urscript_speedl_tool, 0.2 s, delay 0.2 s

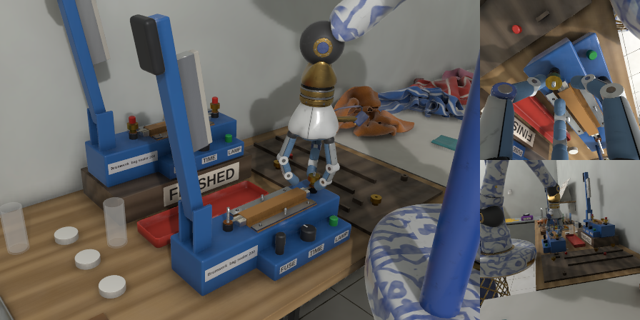R 142 422 813, 0 100 -1, -33 -1 -94, 38, tips 0 -29 148, 22 13 147, -22 12 147. Base. Camera 528, 1 43 90, 100 -3 0

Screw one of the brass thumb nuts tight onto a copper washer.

speedl(in_tool([0.022, -0.086, 0.002, 0.00, 0.00, 0.00]), a=5)
rq_move(193)
set_thumb([0.000, 0.008, -0.006])
set_index([0.000, 0.000, 0.000])
set_middle([0.000, 0.000, 0.000])
set_base([0.000, 0.000, 0.00])
